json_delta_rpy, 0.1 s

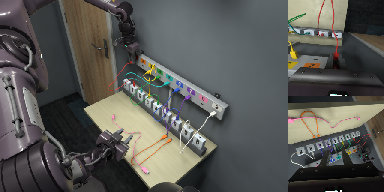R 346 -219 153, 73 56 -39, -49 83 27, 36. L 575 216 215, 12 3 -99, -22 98 0, 15. Base. Camera 174 -732 796, 35 69 -63, 89 -45 0

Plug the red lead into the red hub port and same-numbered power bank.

{"right": {"position": {"x": -0.4, "y": -0.2, "z": 0.1}}, "left": {"position": {"x": 2.7, "y": -0.2, "z": 0.2}, "grip": 0.00}}
